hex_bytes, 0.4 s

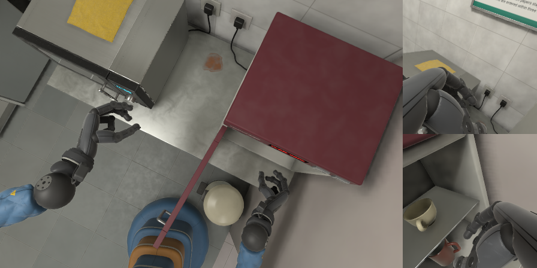R 226 825 -52, -13 64 76, 98 19 0, 19, tips 21 21 124, 26 69 125, 6 45 114, -13 38 59. L -177 589 103, 76 55 33, 40 0 -92, 23, tips 21 -20 124, 26 -69 125, 6 -51 119, -13 -37 59. Camera 1896, 0 99 11, 100 0 0

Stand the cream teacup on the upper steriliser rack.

7807B0779800800800CBD800800800800800800800800800800800800800800800800800800C27800800800800800800800800800800800800
